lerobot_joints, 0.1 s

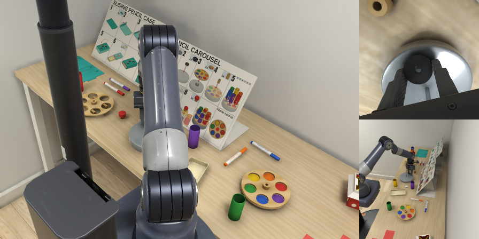R joints -52 61 64 0 60 0, 396 425 51, -5 -7 -100, 78 -62 0, 39. Torso joints 538. Base. Camera -310 -324 907, 59 50 -63, 69 -72 7
{"j1.pos": -51.7, "j2.pos": 61.3, "j3.pos": 64.2, "j4.pos": -0.2, "j5.pos": 59.7, "j6.pos": 0.4, "grip.pos": 36, "t1.pos": 537.9, "forward.pos": 0.0, "left.pos": 0.0, "turn_left.pos": 0.0}

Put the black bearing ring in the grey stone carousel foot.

{"j1.pos": -51.6, "j2.pos": 62.7, "j3.pos": 62.2, "j4.pos": 0.0, "j5.pos": 62.6, "j6.pos": 0.2, "grip.pos": 32, "t1.pos": 537.7, "forward.pos": 0.0, "left.pos": 0.1, "turn_left.pos": 0.0}
